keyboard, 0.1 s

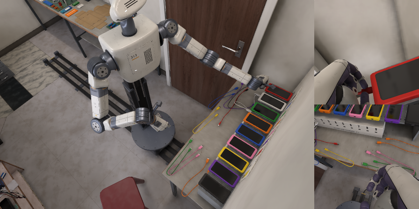R -71 1044 571, 5 74 67, 68 46 -57, 11, tips 17 29 107, 17 66 108, 6 43 74, -10 40 66, -22 39 60. L 643 1184 868, 36 93 3, -53 23 -81, 0, tips 14 -39 104, 18 -61 110, 6 -45 62, -10 -43 56, -22 -42 51. Base. Camera 2104, -9 84 54, 99 10 0

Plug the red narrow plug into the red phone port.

L> a2 r1 w5 thumb -4 11 11 index -4 -13 16
